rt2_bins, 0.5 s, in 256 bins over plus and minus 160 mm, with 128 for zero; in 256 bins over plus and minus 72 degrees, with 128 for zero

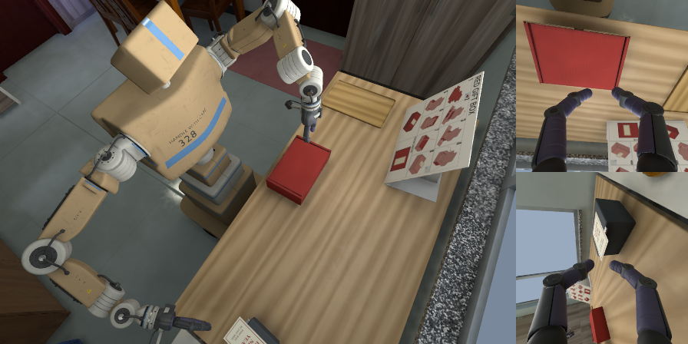R 491 -514 105, 87 38 -31, -29 -12 -95, 22, tips 0 -20 146, 0 19 147. L 462 192 212, 9 1 -100, -15 99 0, 29, tips 0 23 146, 0 -23 146. Base. Camera 653 -317 962, -32 33 -89, 83 54 -10

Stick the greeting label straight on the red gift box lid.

0 164 144 110 136 111 128 209 128 128 128 128 128 128 128 128 128 128 128 128 195 128 128 128 128 128 128 128 128 128
